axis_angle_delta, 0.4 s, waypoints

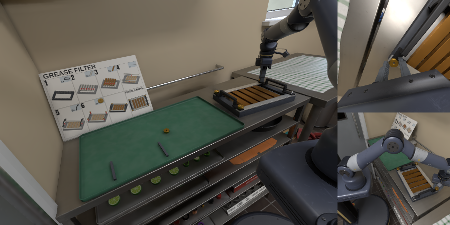R 644 -188 56, -1 0 -100, -87 50 0, 29. Base. Camera -127 449 417, 85 -9 -52, -17 -98 -10

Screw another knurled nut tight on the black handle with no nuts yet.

position: 0.0 0.0 0.0; rotation: 0.01 0.01 1.00 51.3
base: 0.0 0.0 0.0
